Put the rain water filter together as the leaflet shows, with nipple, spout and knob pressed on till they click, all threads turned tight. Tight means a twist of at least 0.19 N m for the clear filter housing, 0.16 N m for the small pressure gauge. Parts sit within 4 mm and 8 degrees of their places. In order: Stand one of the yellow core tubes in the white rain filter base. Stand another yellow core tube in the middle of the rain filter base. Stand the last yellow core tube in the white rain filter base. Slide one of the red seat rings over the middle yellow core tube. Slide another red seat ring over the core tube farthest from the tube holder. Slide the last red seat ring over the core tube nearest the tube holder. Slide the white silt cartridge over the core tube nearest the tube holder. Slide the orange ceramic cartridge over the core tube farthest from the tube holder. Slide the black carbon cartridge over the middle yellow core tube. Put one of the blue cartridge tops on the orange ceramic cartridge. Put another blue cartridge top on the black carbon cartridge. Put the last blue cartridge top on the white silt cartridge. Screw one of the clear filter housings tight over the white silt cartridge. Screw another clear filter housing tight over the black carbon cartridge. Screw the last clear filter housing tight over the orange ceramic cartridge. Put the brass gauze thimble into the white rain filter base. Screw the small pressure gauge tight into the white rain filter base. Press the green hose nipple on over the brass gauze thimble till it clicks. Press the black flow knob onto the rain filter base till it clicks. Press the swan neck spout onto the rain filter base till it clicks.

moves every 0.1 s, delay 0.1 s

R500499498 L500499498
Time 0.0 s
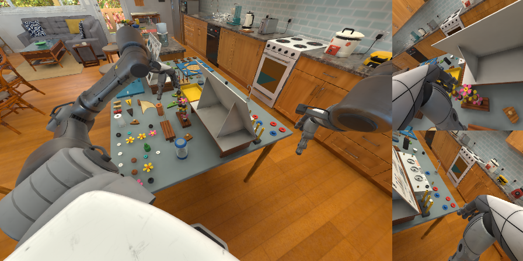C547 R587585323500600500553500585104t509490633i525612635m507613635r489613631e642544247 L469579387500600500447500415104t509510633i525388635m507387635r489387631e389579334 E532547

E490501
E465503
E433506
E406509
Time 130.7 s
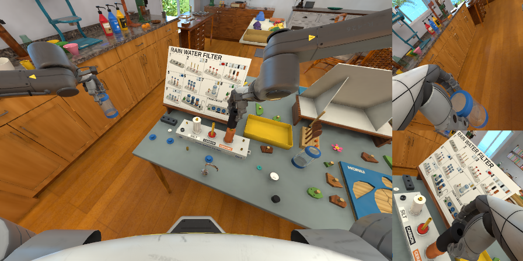C550 R536589349500600499482501598033t514524634i526574635m506575635r489547560e618502304 L390591378500600500534500406050t513484634i526416636m507417635r489453560e355524276 E500550

R467504516t500514497i499494498e467504526 Lt499483497
R481513509t500514497 Lt499483497
R494513503t500514497 Lt499483497
Rt500514497 Lt499483497
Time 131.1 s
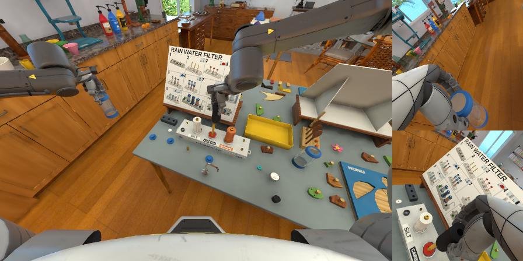C550 R521590357500600499482501598033t514524634i525574635m506575635r489547560e604502315 L390591377501600500534500406050t513484634i526416636m507417635r489453560e355524275 E500550

R502500498t500514497 Lt499483498
Rt500514497 Lt499483498
R500499499501500500500t499514497 Lt499483497
Rt499514497 Lt499483497
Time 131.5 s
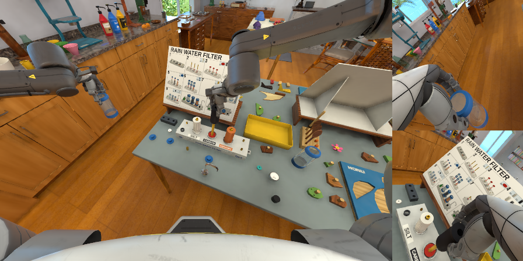C550 R521592357500600500482500598033t514524634i525574635m506575635r489547560e603503316 L390591377500600500534500406051t513484634i526416636m507418635r489453560e355524275 E500550

R501501499t499514497 Lt499483497
R501505499500500499500t499514497 Lt499483497
R501508499t499514497 Lt499483497
R501507499t499514497 Lt499483497
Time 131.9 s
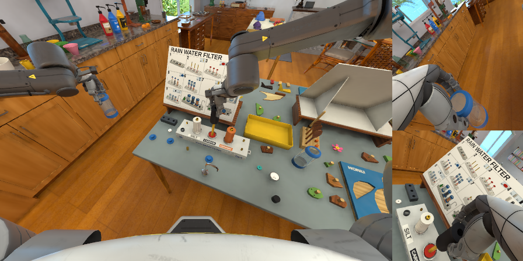C550 R520593357501600500482500598033t514524634i525574635m506575635r489547560e602504317 L390591377500600500534500406050t513484634i526416636m507418635r489453560e355524275 E500550

R501506499t499514497 Lt499483498
R501505499t499514497 Lt499483498
R501506499t499514497 Lt499483497
R501509499t499514497 Lt499483497
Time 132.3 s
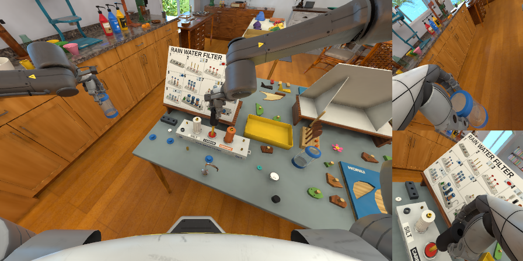C550 R520596357501600500482500598033t514524634i525574635m506575635r489547560e602505318 L390591377500600500534500406051t513484634i526416636m507418635r489453560e355524275 E500550

R501514499t499514497 Lt499483497
R501522498t499514497 Lt499483497
R501529498t499514497 Lt499483497
R501531499t498514497 Lt499483497
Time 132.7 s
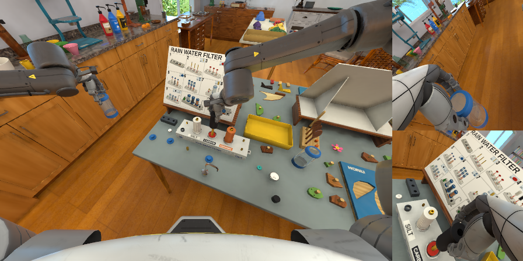C550 R520603357501600500482500598033t514524634i525574635m506575635r489547560e601510320 L390591378500600500534500406050t513484634i526416636m507418635r489453560e355524275 E500550

R501529499t498514497e491519511 Lt499483498
R501523499t498514497 Lt499483498
R501515499t498514497 Lt499483497
R501510498t498514497 Lt499483497
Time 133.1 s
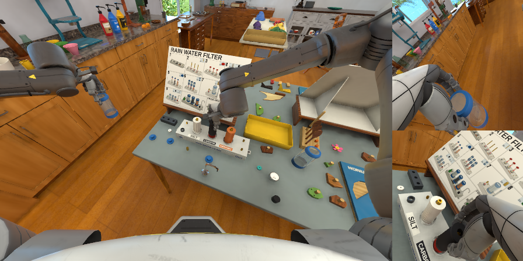C550 R520615357501600500482500598033t514524634i525574635m506575635r489547560e598517324 L390591377500600500534500406051t513484634i526416636m507418635r489453560e355524275 E500550

R501506498t498514497 Lt499483497
Rt498514497 Lt499483497
Rt498514497 Lt499483497
Rt498514497 Lt499483497
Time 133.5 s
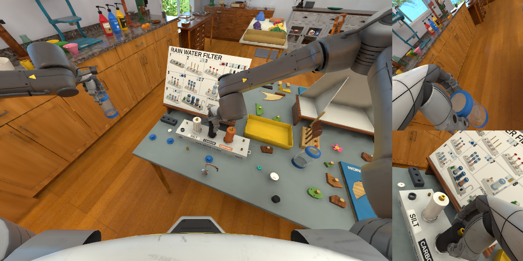C550 R520618357501600500482500598033t514524634i525573635m506574635r489547560e597520326 L390591377500600500534500406050t513484634i526416636m507418635r489453560e355524275 E500550

Rt498514497m501492498 Lt499483497
Rt499508498i500496499m500495498 Lt499483498
R501499499t500501500i500499500m500499500 Lt499483498
Rt500499500i500501500m499500500 Lt499483497
Rm500501500 Lt499483497
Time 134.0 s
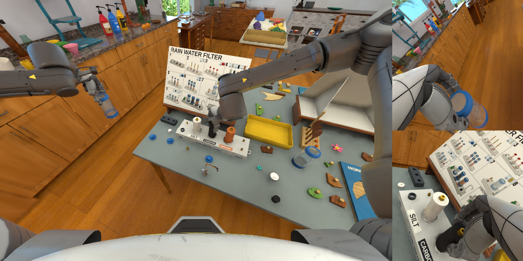C550 R520618357501600500482500598036t514522634i526574635m507575636r489547560e598520325 L390591377500600500534500406051t513484634i526416636m507418635r489453560e355524275 E500550

R501495499i500501500m500501500 Lt499483497
R501487499t500499500i500502500m500501500 Lt498483497
R501477496500498500500t499496500i500504500m500504500 Lt498483497
R501466489500495500500t499495500i500506500m500507500r500498504 Lt498483497
R501460481500491500500t500497500m500505500r500499505 Lt498483497
